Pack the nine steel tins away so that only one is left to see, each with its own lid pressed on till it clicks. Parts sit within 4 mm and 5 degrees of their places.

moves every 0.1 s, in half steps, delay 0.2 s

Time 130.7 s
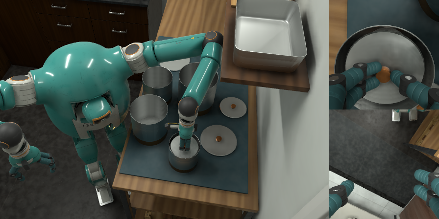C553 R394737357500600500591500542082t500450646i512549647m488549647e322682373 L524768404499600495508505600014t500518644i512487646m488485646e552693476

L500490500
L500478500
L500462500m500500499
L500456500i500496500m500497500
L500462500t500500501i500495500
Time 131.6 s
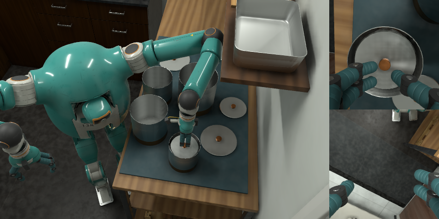C553 R394737357500600500591500542082t500450646i512549647m488549647e322682373 L524758404499600495508505600019t500518645i512482646m488483646e551691477

Lt500501500
Lt500505500i500495500m500495500
L500498500t500514500i500487500m500486500
L500494500t500521500i500479500m500479500
L500492500t500526500i500474500m500474500
L500490500t500528500i500472500m500472500
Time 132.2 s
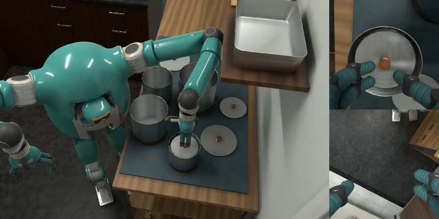C553 R394737357500600500591500542082t500450646i512549647m488549647e322682373 L524757404499600495508505600028t500523645i512478646m488478646e551691477

L500488500t500529500i500471500m500471500
L501486498t500525500i500474500m500473500
L502486497t500515501i500482500
L503486492t500508500i500490499m500490499
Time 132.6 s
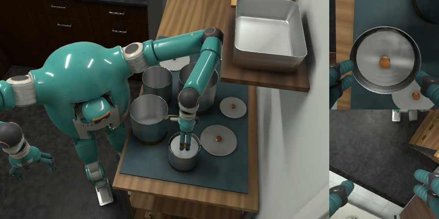C553 R394737357500600500591500542082t500450646i512549647m488549647e322682373 L524755404499600495508505600100t500560646i512442647m488443647e551690478

L505488489t500506500
L509488487503500500500t500504499
L512490484t500501499m500499500
L511490481e496490485
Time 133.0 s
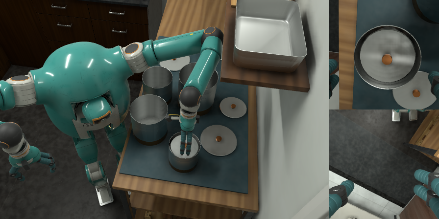C553 R394737357500600500591500542082t500450646i512549647m488549647e322682373 L525752402499600495508505600126t500573646i512429646m488429646e550690476

L514490481
L517490477
L517490477503500500500
L516490475
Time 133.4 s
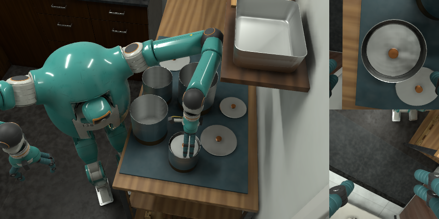C553 R394737357500600500591500542082t500450646i512549647m488549647e322682373 L528750398499600496508504600126t500573645i512428646m488428646e550688473

L516488475
L518488476
L518488476
L518490476501500498500
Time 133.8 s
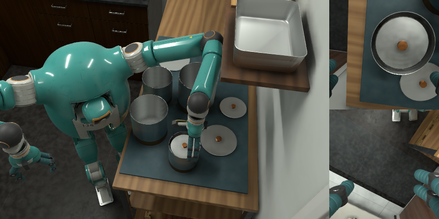C553 R394737357500600500591500542082t500450646i512549647m488549647e322682373 L531748394499600497508503600126t500573645i512428646m488428646e549688469

L516490475
L516490475503500500500
L517490477
L517492477
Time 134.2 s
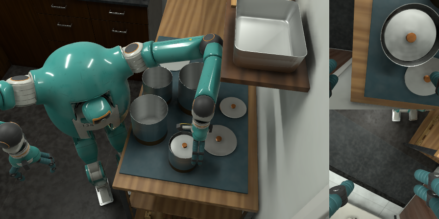C553 R394737357500600500591500542082t500450646i512549647m488549647e322682373 L535745388500600498508502600126t500573645i512428646m488428646e548688462

L515492479
L514492481
L511494481501500498500
L510496483
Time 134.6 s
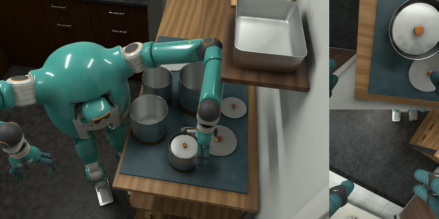C553 R394737357500600500591500542082t500450646i512549647m488549647e322682373 L539743383499600499508501600126t500573645i512428646m488428646e547688458

L511496485
L509496487
L508498489
L508498489
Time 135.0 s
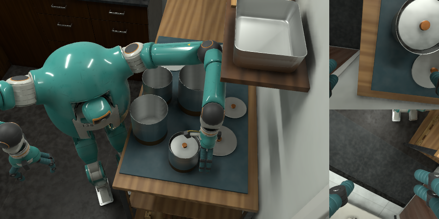C553 R394737357500600500591500542082t500450646i512549647m488549647e322682373 L541742379500600500508500600126t500573645i512428646m488428646e546689455

L507500490
L503500492e494494491
L504500495
L502498497500500500500
